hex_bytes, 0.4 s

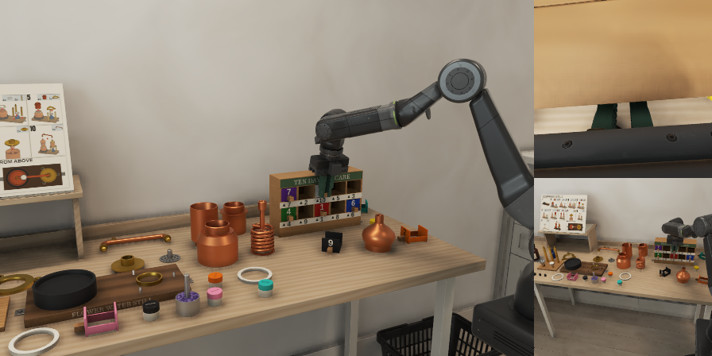R 177 377 1399, -9 98 19, 91 0 41, 13. Base. Camera 506, 0 23 97, 100 0 0

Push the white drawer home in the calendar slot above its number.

8097FF7F7800800800C8C800800800
